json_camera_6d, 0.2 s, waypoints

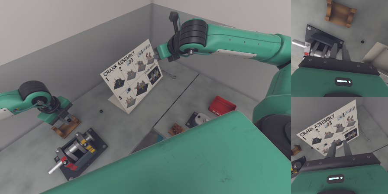R 61 -189 539, -36 -7 93, 86 -42 30, 25. L -370 110 571, 0 58 82, 43 -74 52, 16. Base. Head -22 54. Camera 682, 0 -59 -81
{"right": {"position": [0.061, -0.189, 0.539], "rotation": [-0.369, -0.905, -0.211, 0.857, -0.419, 0.300], "gripper": 0.025}, "left": {"position": [-0.370, 0.110, 0.571], "rotation": [-0.904, -0.349, 0.246, 0.427, -0.738, 0.523], "gripper": 0.016}, "base": [0.000, 0.000, 0.000], "head": [-0.384, 0.942]}

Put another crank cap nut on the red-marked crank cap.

{"right": {"position": [0.061, -0.189, 0.539], "rotation": [-0.370, -0.905, -0.211, 0.857, -0.420, 0.298], "gripper": 0.025}, "left": {"position": [-0.390, 0.184, 0.494], "rotation": [-0.980, 0.161, -0.115, -0.198, -0.795, 0.573], "gripper": 0.000}, "base": [0.000, 0.000, 0.000], "head": [-0.385, 0.942]}
